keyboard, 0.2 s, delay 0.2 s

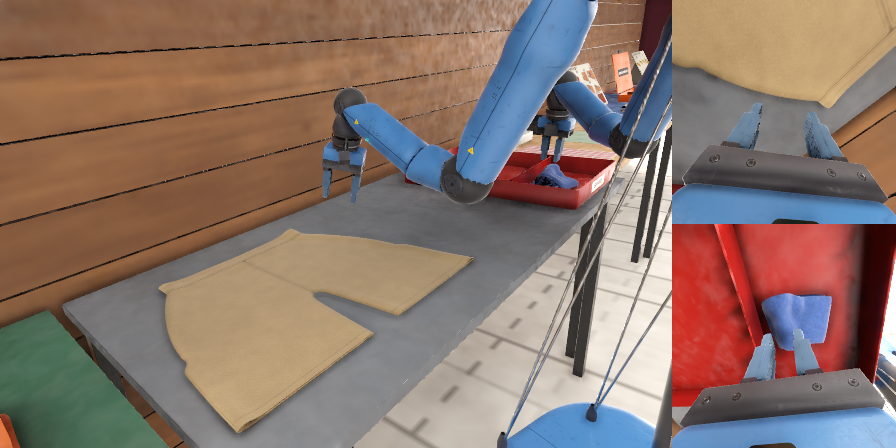R 651 355 1380, -1 99 13, 72 10 -69, 28. L -16 325 1052, -18 97 17, -95 -21 22, 60. Base. Camera 458, -3 36 93, 100 8 0

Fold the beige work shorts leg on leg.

R> a2 r17 s7 i3
